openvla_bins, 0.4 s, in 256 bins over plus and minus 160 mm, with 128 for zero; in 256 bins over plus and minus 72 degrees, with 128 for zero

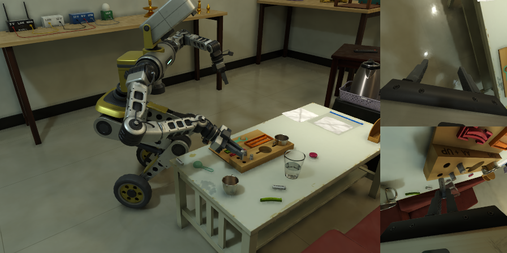R 206 104 1257, 83 56 9, 35 -63 70, 13. L 207 -272 1789, 37 85 38, 4 39 -92, 74. Base. Camera 780, -3 -88 -47

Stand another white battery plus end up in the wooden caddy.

135 130 134 109 123 124 18 128 128 128 128 128 128 171 128 128 128
